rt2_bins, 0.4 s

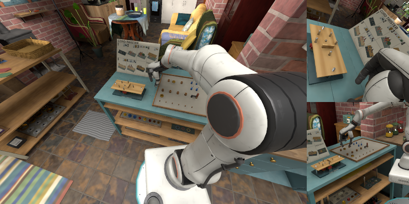R 594 88 152, 3 1 -100, 91 42 3, 24, tips 21 35 177, 21 99 179, 9 62 105, -14 57 93, -30 56 85. Base. Head -6 51. Camera 16 149 645, 62 -6 -78, -10 -100 0

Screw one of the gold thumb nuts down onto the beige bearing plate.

0 115 86 100 126 128 180 210 128 128 128 128 128 128 128 128 128 128 128 128 128 128 128 128 128 128 128 128
